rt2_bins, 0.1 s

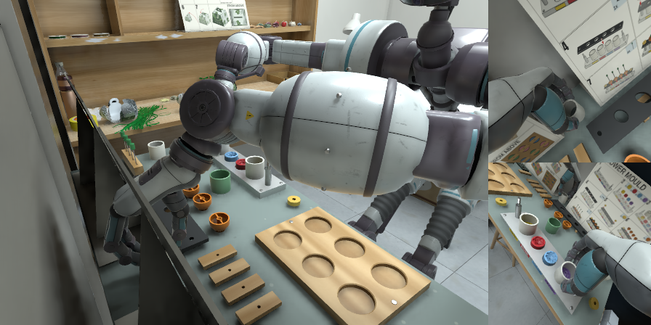R 553 -384 62, 0 1 -100, 93 36 0, 43, tips 21 25 153, 34 88 155, 9 87 155. L 899 -70 56, 0 0 -100, -95 30 0, 42, tips 22 -25 153, 34 -87 154, 9 -88 155. Camera 1020 336 408, -55 -71 -45, -79 62 -2

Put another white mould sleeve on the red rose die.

0 128 128 128 128 128 128 161 128 128 128 128 128 128 128 128 128 121 129 138 128 128 128 197 128 128 128 128 128 128 128 128 128
